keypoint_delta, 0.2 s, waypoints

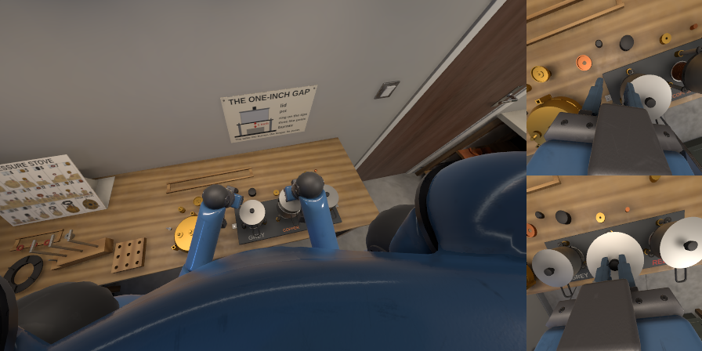R 121 654 274, -3 97 25, 98 -1 18, 18. L -117 695 275, 10 94 33, 95 0 -30, 40. Base. Camera 859, 0 87 49, 100 0 0

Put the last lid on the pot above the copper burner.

R493503495514500499479501494 L500500500 B500500500
